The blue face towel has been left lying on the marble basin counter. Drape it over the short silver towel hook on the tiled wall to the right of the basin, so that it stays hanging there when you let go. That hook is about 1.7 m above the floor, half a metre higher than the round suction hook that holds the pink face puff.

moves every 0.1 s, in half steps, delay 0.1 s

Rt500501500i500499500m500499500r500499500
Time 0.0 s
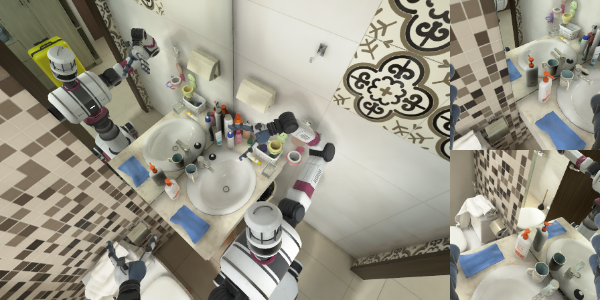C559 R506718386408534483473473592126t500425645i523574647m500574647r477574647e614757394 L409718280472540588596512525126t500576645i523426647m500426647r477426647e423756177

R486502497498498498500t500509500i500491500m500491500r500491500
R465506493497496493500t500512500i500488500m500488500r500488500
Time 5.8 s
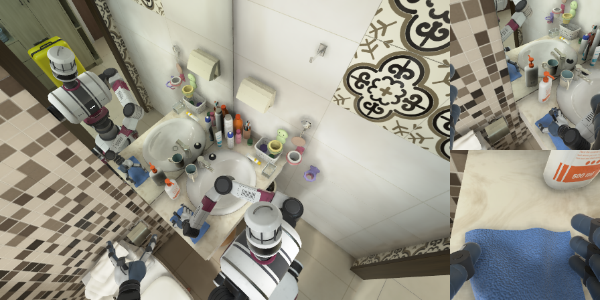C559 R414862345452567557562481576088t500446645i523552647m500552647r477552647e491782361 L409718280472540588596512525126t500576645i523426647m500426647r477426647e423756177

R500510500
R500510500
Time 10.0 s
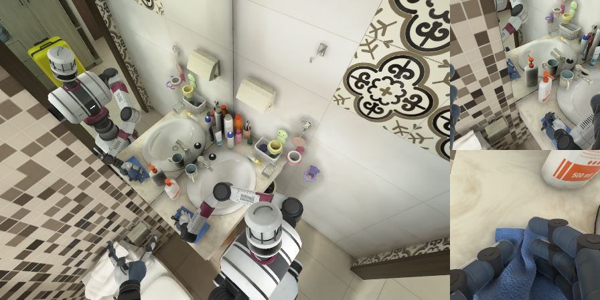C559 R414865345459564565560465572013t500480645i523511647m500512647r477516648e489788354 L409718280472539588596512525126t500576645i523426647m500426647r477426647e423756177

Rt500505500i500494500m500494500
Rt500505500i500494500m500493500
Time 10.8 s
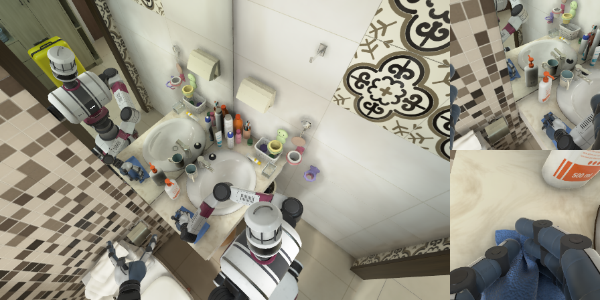C559 R414865345459564565560465572002t500487646i523498646m500507649r477515647e489788354 L409718280472539588596512525126t500576645i523426647m500426647r477426647e423756177

R498504500t500533478i500485491m500476487r500479491
R498506500t500530480i500491494r500483493
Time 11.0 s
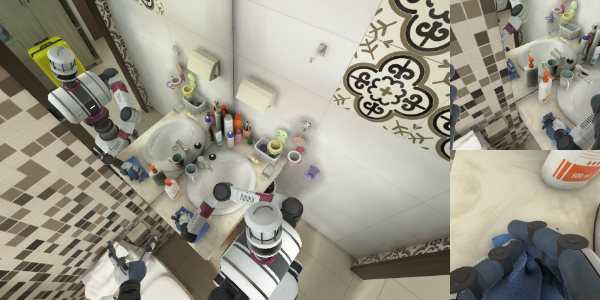C559 R414865345459564565560464572000t500492644i523491641m500507649r477510645e489788354 L409718280472539588596512525126t500576645i523426647m500426647r477426647e423756177

Rt500521486i500496498m500478488
Rt500518488
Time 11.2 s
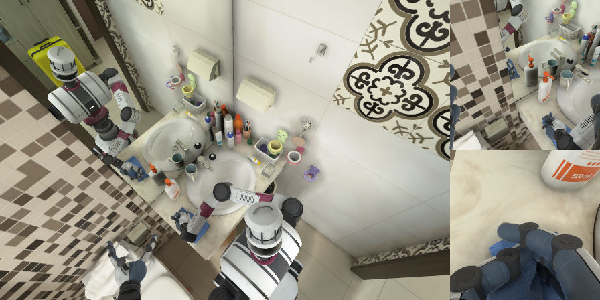C559 R414865345459564565560464572000t500501639i523485638m500506649r477507644e489788354 L409718280472539588596512525126t500576645i523426647m500426647r477426647e423756177

Ri500500501
hold
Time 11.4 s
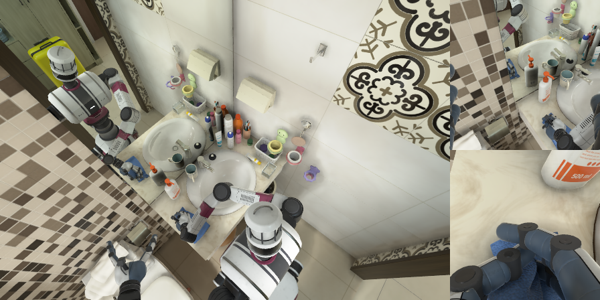C559 R414865345459564565560464572000t500501639i523485638m500507649r477507644e488788354 L409718280472539588596512525126t500576645i523426647m500426647r477426647e423756177

R500500500500500500500
R503496495498500502500
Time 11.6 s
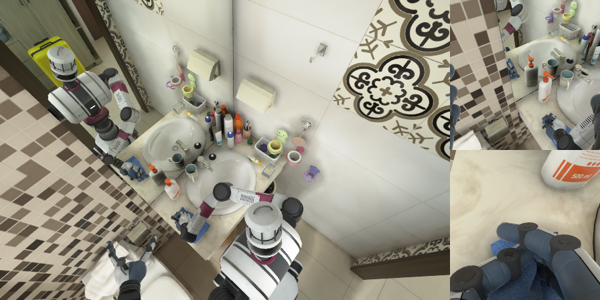C559 R414865345459564565560464572000t500501639i523485639m500508649r477507644e488788354 L409718280472540588596512525126t500576645i523426647m500426647r477426647e423756177

R507490487493502503500
R513476476489504504500m500475487
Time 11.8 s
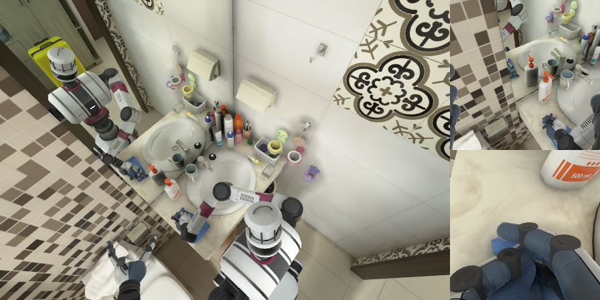C559 R415864344459565564560466572000t500501639i523485639m500508649r477504644e489787355 L409718280472540588596512525126t500576645i523426647m500426647r477426647e423756177

R519460467485504505500
R525444458481504504500
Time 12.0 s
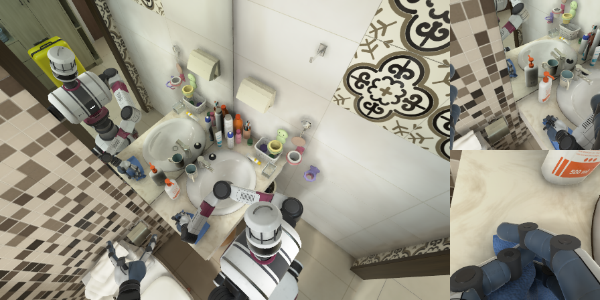C559 R416861341459567562561470573000t500501639i523485639m500508649r477504643e489786356 L409718280472539588596512525126t500576645i523426647m500426647r477426647e423756177

R530434455479504504500
R532428454477504503500
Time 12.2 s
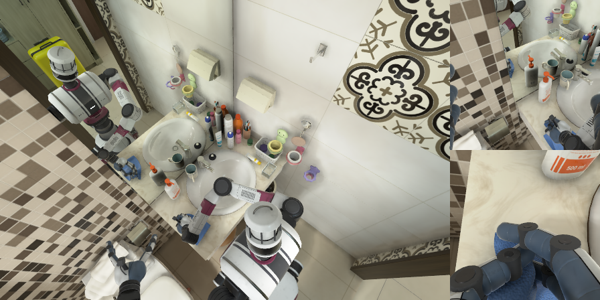C559 R419855337459570558563476574000t500501639i523485639m500508649r477503643e489782358 L409718280472539588596512525126t500576645i523426647m500426647r477426647e423756177

R532426454477504503500
R533424458479502502500
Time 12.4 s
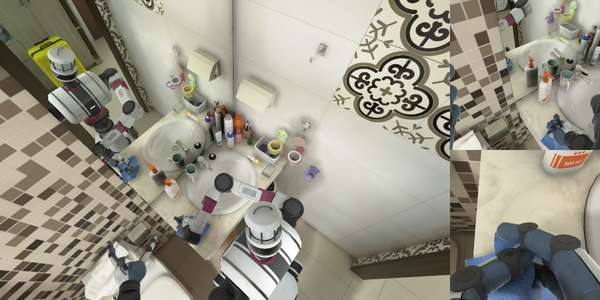C559 R423847332458574552564483575000t500501639i523485639m500508649r477503643e490777361 L409718280472539588596512525126t500576645i523426647m500426647r477426647e423756177

R533422460479500502500
R529424467481500502500e513472523
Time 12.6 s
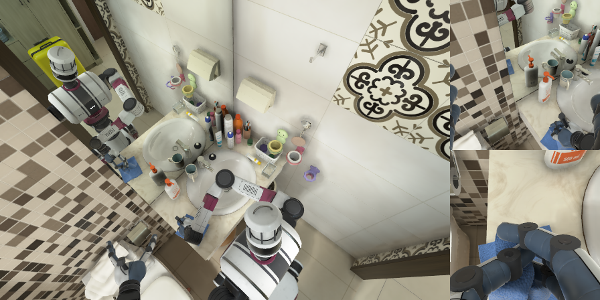C559 R427839327457578546564490576000t500501639i523485639m500508649r477503643e492773364 L409718280473539588596512525126t500576645i523426647m500426647r477426647e423756177

R526432473484500501500
R521442480487498501500
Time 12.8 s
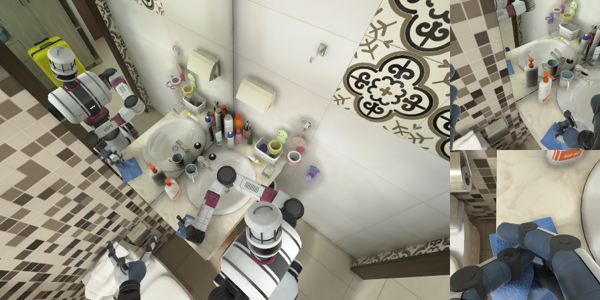C559 R430831323456580541564496577000t500501639i523485639m500508649r477502643e493770367 L409718280472539588596512525126t500576645i523426647m500426647r477426647e423756177

R515456485492498500500
R508476491494500499500
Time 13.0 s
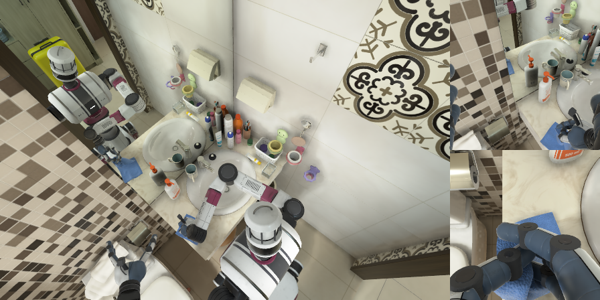C559 R432825321455582537563499577000t500501639i523485639m500508649r477502643e495767369 L409718280472539588596512525126t500576645i523426647m500426647r477426647e423756177

R503492497498500500500
R500500500
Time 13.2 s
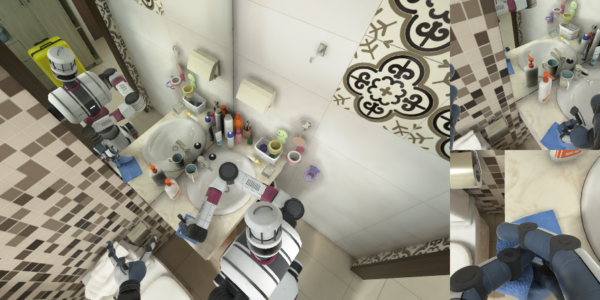C559 R432823320456582536563500577000t500501639i523485639m500508649r477502643e495766369 L409718280472539588596512525126t500576645i523426647m500426647r477426647e423756177

hold
hold
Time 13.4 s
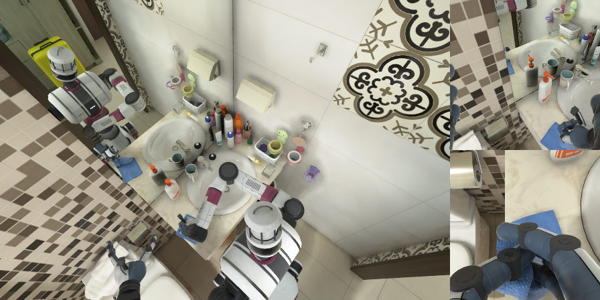C559 R432823320456582536563500578000t500501639i523485639m500508649r477502643e495766369 L409718280472540588596512525126t500576645i523426647m500426647r477426647e423756177

hold
hold
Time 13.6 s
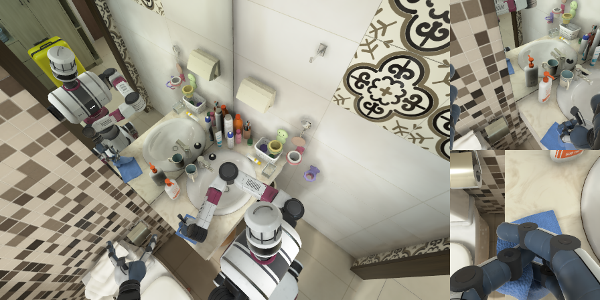C559 R432823320456582536563500578000t500501639i523485639m500508649r477502643e495766369 L409718280472540588596512525126t500576645i523426647m500426647r477426647e423756177

hold
hold
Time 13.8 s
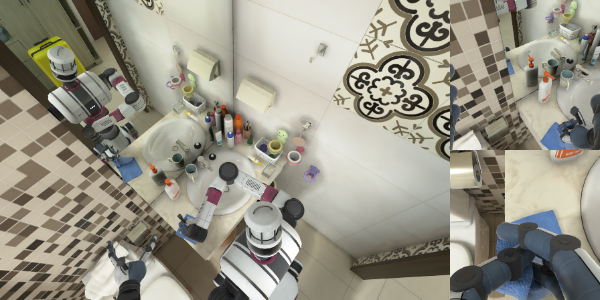C559 R432823320456582536563500578000t500501639i523485639m500508649r477502643e495766369 L409718280472540588596512525126t500576645i523426647m500426647r477426647e423756177

hold
hold
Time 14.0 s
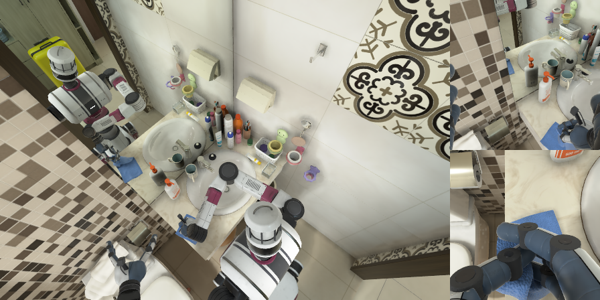C559 R432823320456582536563500578000t500501639i523485639m500508649r477502643e495766369 L409718280472540588596512525126t500576645i523426647m500426647r477426647e423756177

hold
hold
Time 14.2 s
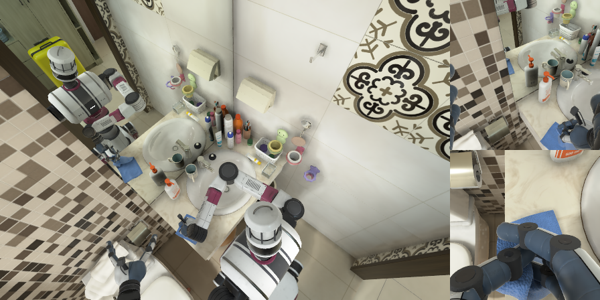C559 R432823320456582536563500578000t500501639i523485639m500508649r477502643e495766369 L409718280472540588596512525126t500576645i523426647m500426647r477426647e423756177

hold
hold
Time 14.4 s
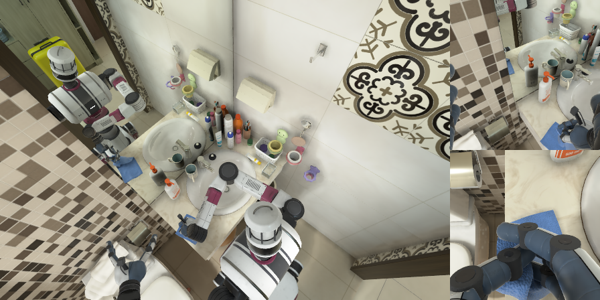C559 R432823320456582536563500578000t500501639i523485639m500508649r477502643e495766369 L409718280472540588596512525126t500576645i523426647m500426647r477426647e423756177

E499499
E488483
